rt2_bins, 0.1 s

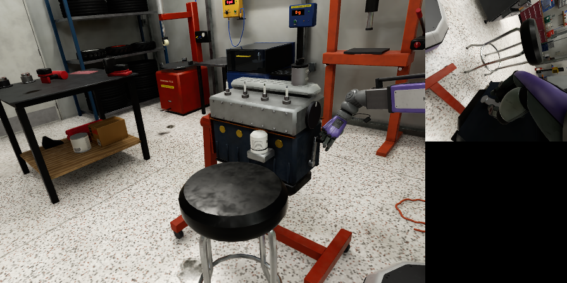R 97 -580 717, 4 -44 -90, 90 42 -16, 16, tips 15 35 122, 24 69 124, 6 62 123, -9 31 78, -18 32 70. Camera 941 358 1300, -28 -87 -40, -94 34 -9

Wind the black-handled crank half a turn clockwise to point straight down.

0 119 124 122 128 128 128 255 128 128 128 128 126 128 128 128 128 128 128 128 128 128 128
